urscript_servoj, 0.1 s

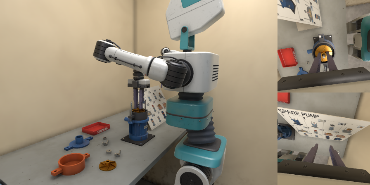R joints 145 78 -125 116 -73 103 -144, 352 -385 289, 0 0 -100, 0 -100 0, 50. L joints 108 13 -100 108 -75 80 1, 352 -6 202, 0 0 -100, -100 2 0, 23. Torso joints 395. Base. Camera -190 880 457, 51 -84 -16, -85 -52 1
servoj([2.5272, 1.3686, -2.1847, 2.0223, -1.2723, 1.7890, -2.5110]) # right
rq_move(156) # right
servoj([1.8779, 0.2234, -1.7394, 1.8791, -1.3091, 1.3911, 0.0141]) # left
rq_move(208) # left
set_torso([0.395])
set_base([0.000, 0.000, 0.0000])

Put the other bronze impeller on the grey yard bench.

servoj([1.9328, 0.2345, -1.6779, 1.8556, -1.2384, 1.4570, -0.0093]) # left
rq_move(255) # left
set_base([0.000, 0.000, -0.0001])
